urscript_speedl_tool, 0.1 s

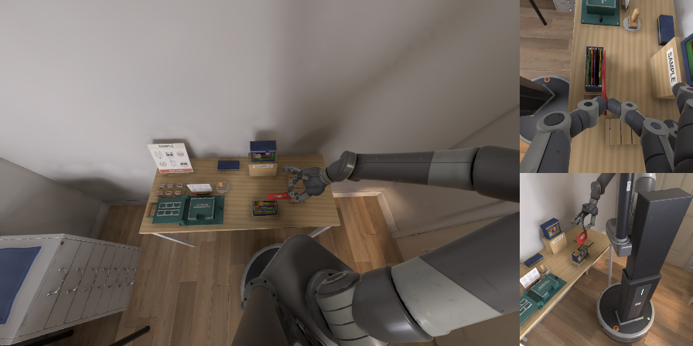R 141 707 304, -54 84 6, 1 -7 100, 0, tips 0 -11 176, 30 100 174, 0 9 178, -30 101 173. Base. Head 40 61. Camera 937, 0 87 49, 100 0 0

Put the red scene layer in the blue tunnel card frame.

speedl(in_tool([0.153, -0.057, 0.104, 0.00, 0.00, 0.00]), a=5)
rq_move(255)
set_thumb([0.000, 0.000, 0.000])
set_index([0.000, -0.011, 0.000])
set_middle([0.000, 0.000, 0.000])
set_ring([0.000, 0.000, 0.000])
set_base([0.000, 0.000, 0.00])
set_head([0.00, 0.00])
